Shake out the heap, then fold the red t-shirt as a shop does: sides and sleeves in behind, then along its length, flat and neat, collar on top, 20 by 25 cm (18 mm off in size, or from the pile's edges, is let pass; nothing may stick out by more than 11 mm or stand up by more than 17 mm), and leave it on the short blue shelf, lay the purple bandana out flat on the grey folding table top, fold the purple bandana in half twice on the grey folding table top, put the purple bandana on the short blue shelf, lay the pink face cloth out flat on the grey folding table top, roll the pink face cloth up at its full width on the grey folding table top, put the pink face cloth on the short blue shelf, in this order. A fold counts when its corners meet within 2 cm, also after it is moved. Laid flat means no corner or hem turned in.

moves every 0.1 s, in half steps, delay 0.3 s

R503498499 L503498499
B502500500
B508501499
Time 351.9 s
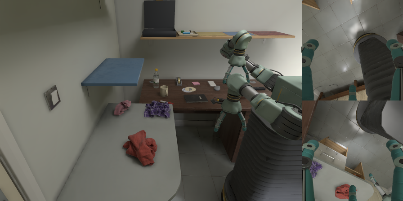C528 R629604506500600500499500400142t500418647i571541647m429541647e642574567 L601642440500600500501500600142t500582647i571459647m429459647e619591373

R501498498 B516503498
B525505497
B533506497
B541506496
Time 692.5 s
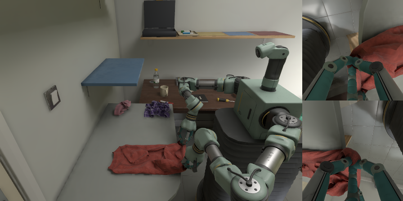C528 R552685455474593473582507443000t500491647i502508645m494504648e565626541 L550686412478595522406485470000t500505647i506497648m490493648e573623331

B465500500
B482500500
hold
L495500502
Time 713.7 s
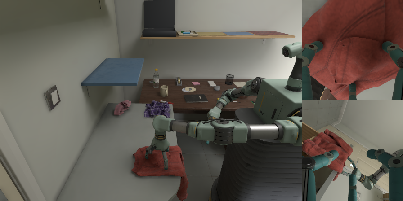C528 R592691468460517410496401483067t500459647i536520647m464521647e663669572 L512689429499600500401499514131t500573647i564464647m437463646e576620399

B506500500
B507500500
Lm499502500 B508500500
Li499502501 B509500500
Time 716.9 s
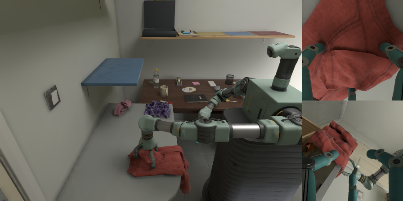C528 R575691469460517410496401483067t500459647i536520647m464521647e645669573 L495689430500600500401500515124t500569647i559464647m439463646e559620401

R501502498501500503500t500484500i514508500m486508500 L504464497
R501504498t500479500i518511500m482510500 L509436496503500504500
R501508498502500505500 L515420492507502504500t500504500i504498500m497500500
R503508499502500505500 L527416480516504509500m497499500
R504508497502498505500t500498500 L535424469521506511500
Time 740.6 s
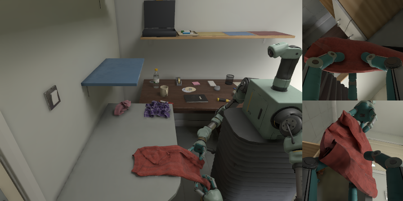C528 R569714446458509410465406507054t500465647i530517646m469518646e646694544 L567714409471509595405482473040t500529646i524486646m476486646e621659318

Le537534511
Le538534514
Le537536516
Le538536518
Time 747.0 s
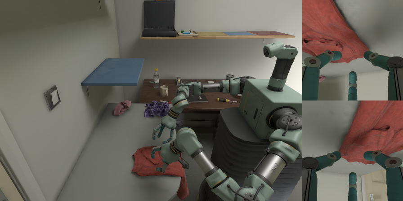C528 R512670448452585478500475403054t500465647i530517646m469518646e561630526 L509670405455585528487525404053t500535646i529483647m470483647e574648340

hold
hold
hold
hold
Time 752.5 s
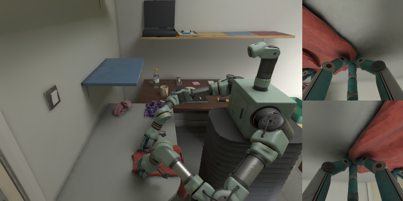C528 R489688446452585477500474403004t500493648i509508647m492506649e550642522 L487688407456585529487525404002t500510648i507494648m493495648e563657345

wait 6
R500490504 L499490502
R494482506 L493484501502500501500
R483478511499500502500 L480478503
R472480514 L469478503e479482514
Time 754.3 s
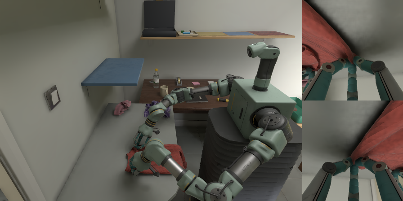C528 R478685450451584477500473404002t500494647i508508647m494507648e549639521 L476685409454584530486527405000t500509648i503493646m494496648e557652349

R453496511 L451498510501500503500
R455498512498500504500 L451496510500500504500
R455498512 L452498508
R455500512498500504500 L454498509501498503500
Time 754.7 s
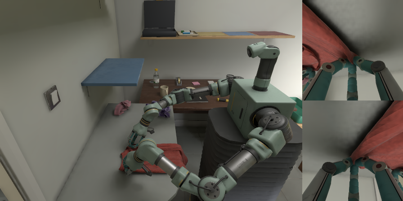C528 R470685452449583476501473404002t500494647i508508647m494507648e548639517 L467685410453583532486528405000t500509648i503493646m494496648e553651355

R454500509 L452498508501498503500
R454500509498500504500 L454500509
R462500507 L459498507501500503500
R471498507 L469498506501500503500
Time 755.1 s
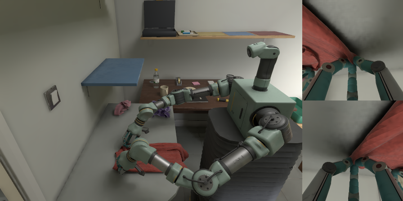C528 R462685453448582476501472404002t500494647i508508647m494507648e547638513 L460685411452582532485528405000t500509648i503493646m494496648e549649362

hold
R496496503
L502496501
R504496502
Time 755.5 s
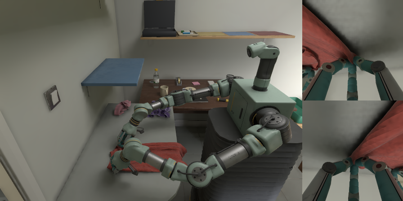C528 R454686454447581475502471404002t500494647i508508647m494507648e546637506 L451686413451581532485529405000t500509648i503493646m494496648e546647369

hold
hold
hold
hold
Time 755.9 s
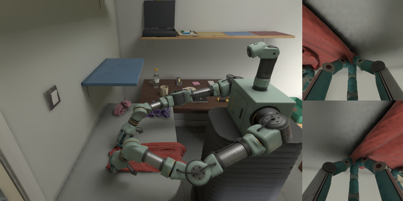C528 R453685455447581475502471404002t500494647i508508647m494507648e546636505 L450685413451581532485529405000t500509648i503493646m494496648e545646369

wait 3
B505500500
B513500500
B519500500
B517500500
hold
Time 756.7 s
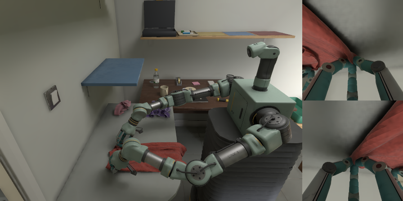C528 R453685455447581475502471404002t500494647i508508647m494507648e546636505 L450685413451581532485529405000t500509648i503493646m494496648e545646370

hold
hold
hold
hold
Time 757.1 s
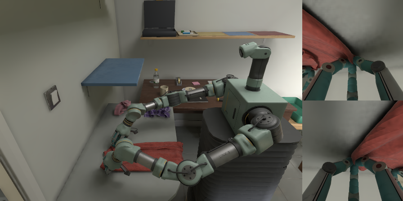C528 R445687455447581475501471404002t500494647i508508647m494507648e539636505 L442687414451581532486529405000t500509648i503493646m494496648e539646370

hold
hold
hold
hold
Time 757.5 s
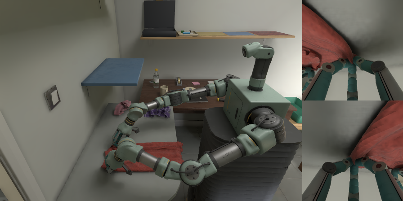C528 R447685455447581475502471404002t500494647i508508647m494507648e540636505 L444685413451581532485529405000t500509648i503493646m494496648e539646370

hold
hold
hold
hold
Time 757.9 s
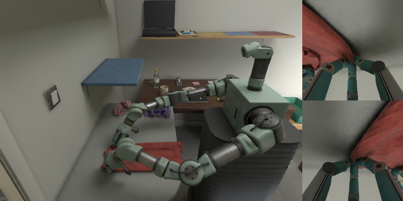C528 R446685455447581475502471404002t500494647i508508647m494507648e540636505 L444685413451581532485529405000t500509648i503493646m494496648e539646370

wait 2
R506500506 L504500497
R505506507 L503504495
R505510512 L504508493
R504510509 L504508493
R504506509 L503506495
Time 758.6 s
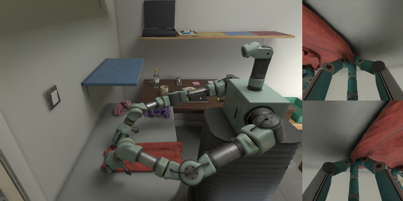C528 R446685455447581475502471404002t500494647i508508647m494507648e540636505 L444686413451581532485529405000t500509648i503493646m494496648e539646370

hold
hold
hold
hold
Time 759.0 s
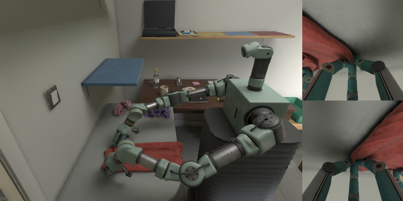C528 R447688456447581475502471404002t500494647i508508647m494507648e540637506 L444688412451581532486529405000t500509648i503493646m494496648e539647369

hold
R505496503 L505494503
R508496502
hold
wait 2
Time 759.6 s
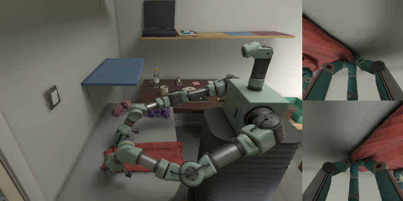C528 R447688457447581475502471404002t500494647i508508647m494508648e540638506 L444688412451581532485529405000t500509648i503493646m494496648e540647369

R504494502t500526482i472481476 L502496501t500473482i475518477
R503492504t500516489i481486485m519485483 L501494498t500483488i484513485m523514481
R503490504t500495496i499496495m499496494 L501490498t500502496i503502497m501502494
R503490504t500481499i513504500m485505499 Lt500516499i517494501m485492498
R503490504t500480500i516507501m481507501 L504490497t500518500i521492502m482490499
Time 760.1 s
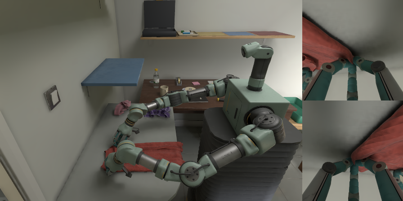C528 R447688457447581475502471404002t500494647i508508647m494507647e540638507 L444688412451581532485529405000t500509648i503493646m494495648e540647369

R504490505t500484502m483508503 L503490499t500515501i518493503m483490501
R504490505t500494501i507504501m492504501 L504490497t500505500i508497501m492495501
R504490505t500499500i502501500m498501500 L503490499m498499500
R504490505 L504490497m501500500
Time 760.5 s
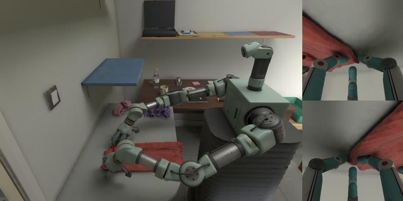C528 R447687457447581475502471404030t500476646i519511646m481511646e540637507 L444687411451581532485529405030t500525646i519488646m481489646e539647369

R504490505t500501500 L503490499
R504490505 L504490497
R504490505 L503490499
R504490505 L503490499
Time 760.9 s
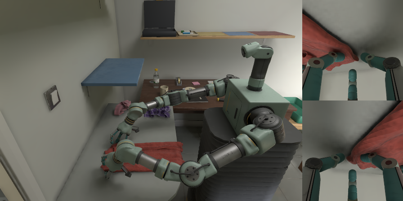C528 R447685458447581475502471404038t500473646i523514646m477513646e540637507 L444686411451581532485529405038t500527646i523486646m477486646e539646369

R504490505 L503492499
L504494500
hold
hold
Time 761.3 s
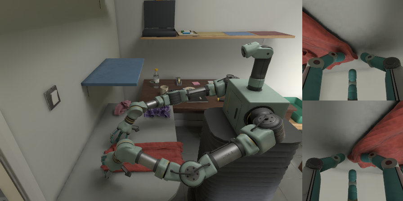C528 R447684458447581475502471404037t500474647i523514646m477513646e540636508 L443684410451581532485529405038t500527646i523486646m477486646e539646368

hold
R513478505 L513478498
R525458504 L523458495
R542438507501494503500 L540438490498506504500
R555436507503486506500 L551434489496514507500
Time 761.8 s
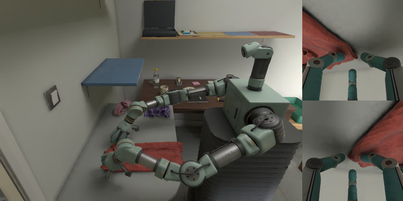C528 R447684458447581475502471404037t500474647i523514646m477513646e540636509 L444684410451581532485529405038t500527646i523486646m477486646e539646368

R557448508506474510500 L552444488494526511500
R551462507509468512500 L547462489493534512500
R534480505507472508500 L531480494494528511500
R517490502504484505500
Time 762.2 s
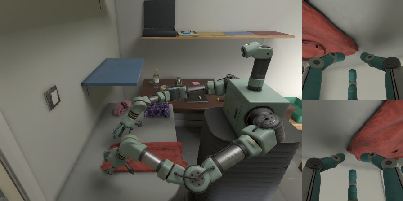C528 R453675459446580474506473404037t500474647i523514646m477513646e540634517 L450675408450580533481527406038t500527646i523486646m477486646e541644361

hold
L502496501
hold
hold
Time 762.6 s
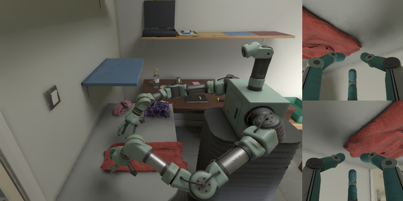C528 R458672460446579469521477405037t500474647i523514646m477513646e542633525 L454672407451578538466523409038t500527646i523486646m477486646e544644354

hold
hold
R502496501
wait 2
R515492501503486506500t500491500i507504500m493504500 L517490498496514507500t500509500i508495500m492495500
R531486501507472513500t500485500i513507500m488507500 L531484494493528512500t500514500i513493500m487493500
R545482504511460517500m489507500 L544480490490540518500
R550480504510456519500 L549480490492544519500
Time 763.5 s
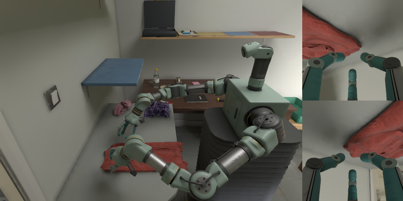C528 R458672459447579469521477405037t500474647i523514646m477513646e542633525 L454672407451578538466523409038t500527646i523486646m477486646e544644354

R552482505511456517500 L550482491492544519500m497499500
R549484506511456517500 L550484491490544518500
R549486506511456517500 L549484495489544519500
R549486506512456520500 L549486497489544519500
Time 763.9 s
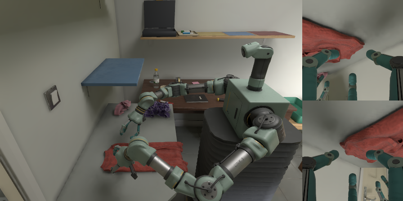C528 R464669459446576463540484410065t500459647i535520646m465520647e544633532 L460669406452576544448515416065t500540646i535480647m465480646e548644348

R552488510511458522500 L550488500492542523500
R554488514512460525500 L552488501493540526500
R555488521511462526500 L552488505494538528500
R555488525510462528500 L553486508495538529500
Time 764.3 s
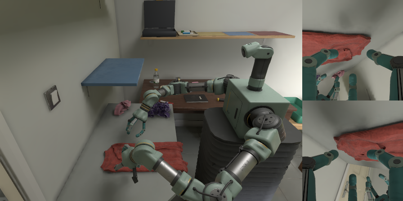C528 R472667460449573455563495422067t500459647i536521646m465521647e547633540 L468667405456574551427504432066t500541646i536479646m464480646e553644341

R553488529509462530500 L553486511495538529500
R552488530507462529500 L552488513495538529500
R553490531508462527500 L554490514493538530500
R553492531510462528500 L552490513493538530500
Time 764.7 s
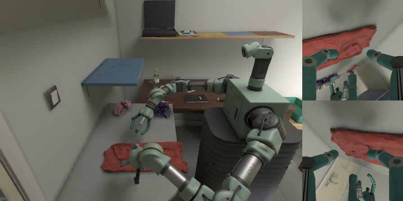C528 R480665462450569448578511439067t500459647i536521646m464521647e552634549 L476666405457569558414489450066t500541646i536479646m464480646e559645335

R554492530510462528500 L553492511493538530500
R553492529509462530500 L553492508495538529500
R553494524509462530500 L553496506495538529500
R555496521509464530500e539494542 L553496504494536531500
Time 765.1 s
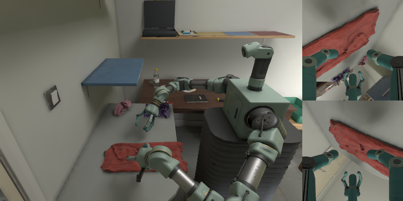C528 R489664467451564440587528458067t500459647i536521646m464521647e559634559 L485664407459564565409472471066t500541646i536479646m464480646e565646330

R555498516510466533500 L553498499495534534500
R552498513508468536500 L552498496496532537500
R553500508507470538500 L552498492498530538500
R553500508507470538500 L551498489500530538500
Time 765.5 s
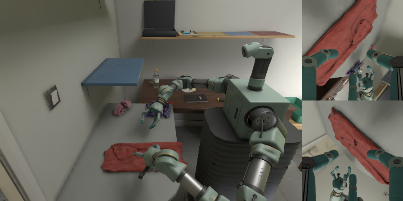C528 R497663471454559434587543477067t500459647i536521646m464521647e567634567 L493663409463560571410457489066t500541646i536479646m464480646e570647326

R553498508507472538500 L552498488500530538500
R551498507506474535500 L549498486498528538500
R537498504504480525500 L535498490499520527500
R521500503
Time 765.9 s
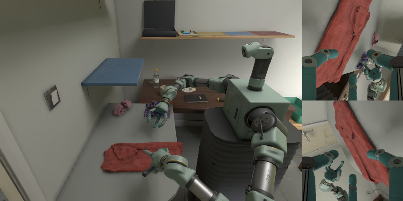C528 R506663473455552428578563497067t500459647i536521646m464521647e574634573 L502663408465553577423437508066t500541646i536479646m464480646e578648321

R508498502500496504500
R502498501 L500498500500500500500
hold
hold
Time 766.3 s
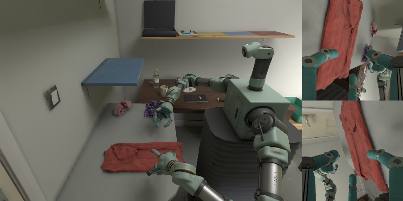C528 R513663474456548424566575509067t500459647i536521646m464521647e579635577 L509663406466547582436425517066t500541646i536479646m464480646e585647317

hold
hold
R503498499 L503498499
hold
hold
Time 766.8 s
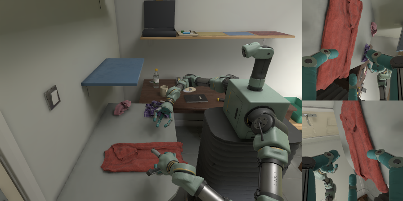C528 R513663474456547423566575508067t500459647i536521646m464521647e579635577 L509663406467547582436425517066t500541646i536479646m464480646e585647317

R503498499
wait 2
R520498502502490513500 L519498494500510513500
R537498504504482525500 L534498489497518526500
R551500507508474536500 L548500483498526538500
R553498506508472539500e530486521 L551498482497528539500
R553498506507472541500e531486522 L552498485499528540500
